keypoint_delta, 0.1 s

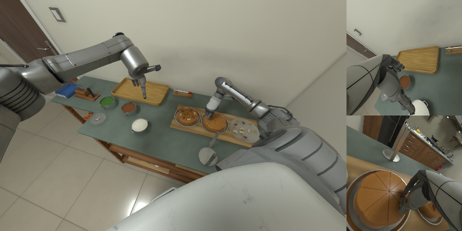R 262 651 512, 0 100 0, -68 0 -73, 1, tips 18 39 122, 19 64 123, 7 48 68, -11 47 60. L -172 414 518, 0 100 0, 46 0 -89, 104, tips 9 10 133, 25 -112 135, 7 -113 135, -11 -113 131. Base. Camera 1503, 0 78 63, 100 0 0

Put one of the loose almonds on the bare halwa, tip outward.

R499501500504500504498500497t500497500i500502500m500500500r500500500 L500500500501500500501500500 B500500500
